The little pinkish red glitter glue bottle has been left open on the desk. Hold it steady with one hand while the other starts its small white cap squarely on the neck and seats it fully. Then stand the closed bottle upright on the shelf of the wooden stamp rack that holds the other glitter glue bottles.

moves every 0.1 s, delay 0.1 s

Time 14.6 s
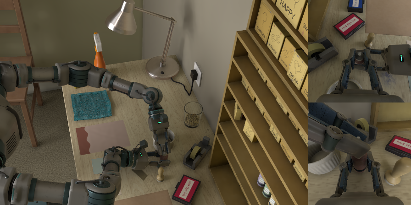C545 R519836503592529524525500403030e465778421 L519823503524563426405500469020e430784568

L498514500
L499515500
hold
hold
hold
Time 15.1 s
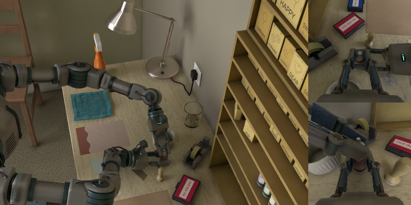C545 R519836503593529524525500403030e465778422 L519825503524562425405501470020e429785568

L499508500
L499506500
L499503500
R499498499 L499500500
L499497500
L498495500
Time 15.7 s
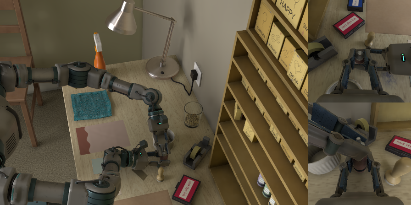C545 R519836503592529524525500403030e465778421 L519825503524563426405500470020e430785568

hold
hold
hold
hold
L499497501500500500526
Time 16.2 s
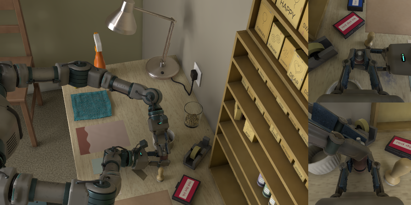C545 R519836503592529524525500403030e465778421 L519824503524563426405500470020e430784568

hold
hold
hold
hold
hold
hold
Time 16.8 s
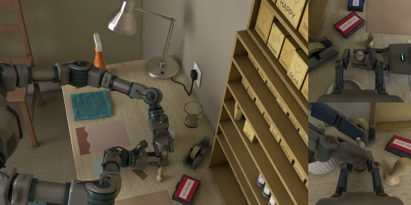C545 R519836503592529524525500403030e465778421 L519824503524563426405500470046e430784568

L496493505
L494486513
L491479525
R499497500 L488476533
R500490499 L486476539
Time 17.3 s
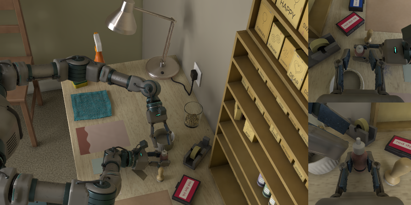C545 R519836503592529524525500403030e465778421 L516817513524563426405500469046e426781577

R502480497 L486480539
R505467493e503477491 L488485531
R508457488500501500500 L492490520
R511451483 L496495508
R514449478 L498497501
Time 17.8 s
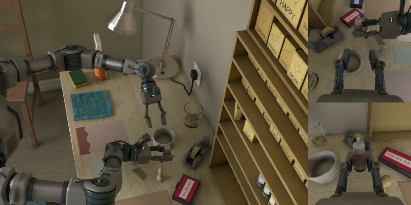C545 R522821499593529524525500403030e466769416 L511810527524563426405500469046e420779587

R516452473
R518455469501501500500
R519458467e491477473
R520461465e489477473
R520462464
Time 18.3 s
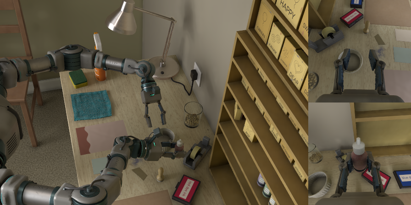C545 R534795482593529523524500403030e461751397 L511810527524563426405500470046e420779587

R521461464500501500500
R521461464
R520461465
R522460466500501499500
R523462470
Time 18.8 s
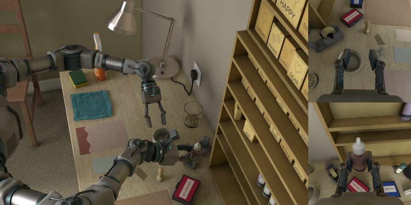C545 R545777465593530522523500403030e455744385 L511810527523563426405500470046e420779587

R528468479
R532475490500501500500
R527483499
R518490503e507495518
R507495503
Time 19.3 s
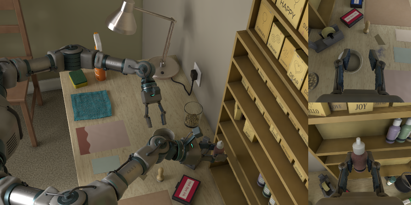C545 R561764457593529521522500402030e454737388 L511810527523563426405500470046e420779587

hold
hold
hold
R499499501
hold
R501499501
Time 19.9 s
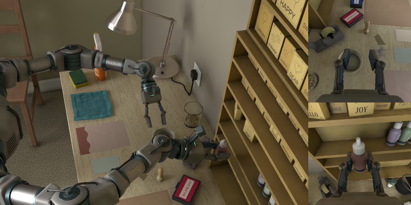C545 R562763458593529521522500402030e455737389 L511810527523563426405500470046e420779587

R507499503
R513499504499500500500
R516500505
R517500506500500500500
R518500506
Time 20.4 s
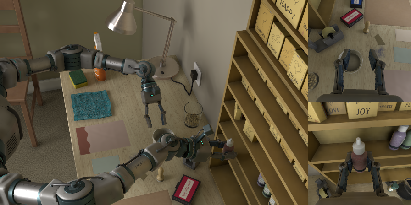C545 R568764460593530521522500402030e457738394 L511810527524563426405500469046e420779587

R518499506
R519499506
R518498505
R516498505
R512499504
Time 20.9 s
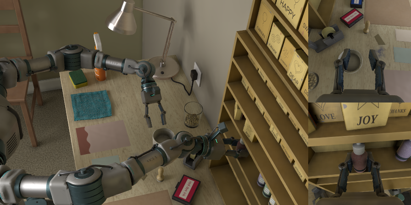C545 R581765463593530521522500402030e462740408 L511810527524563426405500470046e420779587

R507499503
R503500501
R499501500
R498501500
hold
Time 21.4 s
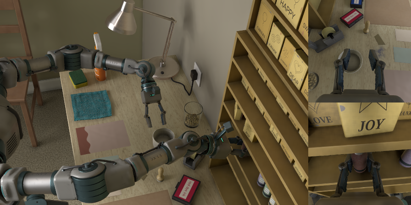C545 R583765464593529521522500402030e463742411 L511810527524563426405500470046e420779587

hold
R498501500500500501523
hold
hold
hold
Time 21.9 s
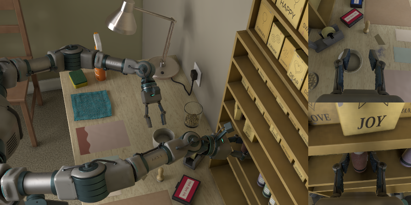C545 R584766464593530521522500402054e463742412 L511810527523563426405500470046e420779587

R495498499
R489498497
R480497495
R467496492
R457495489
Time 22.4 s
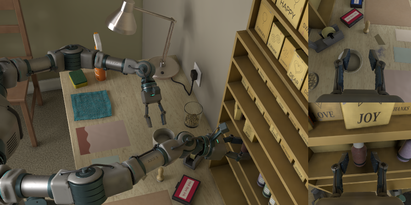C545 R578765463593530521522500402054e462741406 L511810527523563426405500470046e420779587

R453495488e485492463
R455496489500500500500e484492468
R466497492e488497477
R478498494e495500489
R489499497
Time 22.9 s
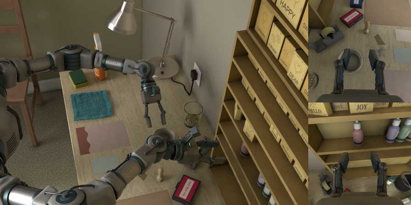C545 R557764457593529521522500402054e453737386 L511810527524563426405500470046e420779587

R496499500
hold
hold
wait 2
R498498501
R497498502
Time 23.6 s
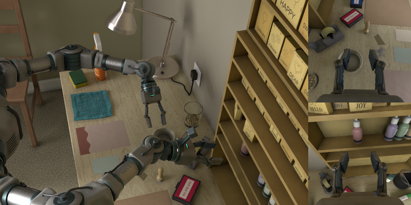C545 R556764456593530521522500402054e452736384 L511810526523563426405500470046e420779587

hold
hold
hold
hold
hold
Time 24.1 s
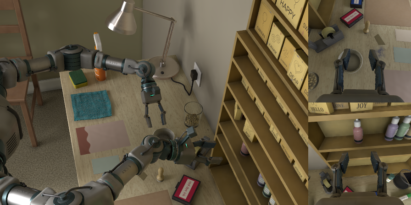C545 R555764457593530521522500402053e452736384 L511810527523563426405500470046e420779587

hold
hold
hold
hold
hold
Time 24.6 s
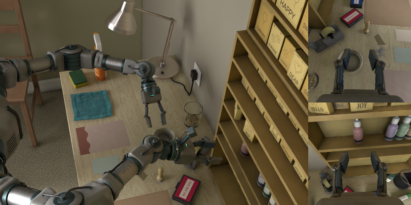C545 R555764457593530521522500402053e452736384 L511810527524563426405500470046e420779587

done
